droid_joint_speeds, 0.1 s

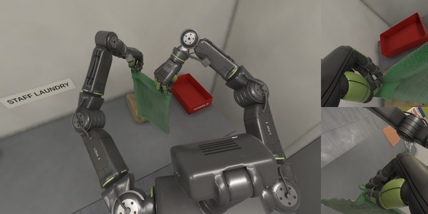R joints 114 5 -74 54 133 -95 -64, 441 71 498, 10 9 -99, -60 80 1, 0, tips 16 38 125, 22 51 126, 4 51 126, -13 47 122, -27 48 109. L joints 108 30 -62 57 90 -90 -22, 605 199 501, 12 8 -99, -64 76 -1, 0, tips 19 -44 122, 24 -59 126, 4 -53 125, -13 -50 122, -28 -52 109. Torso joints 464. Base. Camera -38 117 973, 64 -2 -77, -9 -100 -4

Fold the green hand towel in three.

[0.07, 0.03, -0.20, -0.28, 0.15, -0.11, -0.35, 1.00, 0.000, 0.000, 0.000, 0.000, 0.000, 0.000, 0.000, 0.000, 0.000, 0.000, 0.000, 0.000, 0.000, 0.000, 0.000, 0.07, -0.29, -0.04, -0.41, -0.10, 0.07, -0.11, 1.00, 0.000, 0.000, 0.000, 0.000, 0.000, 0.000, 0.000, 0.000, 0.000, 0.000, 0.000, 0.000, 0.000, 0.000, 0.000, 0.000, 0.000, 0.000, 0.00]
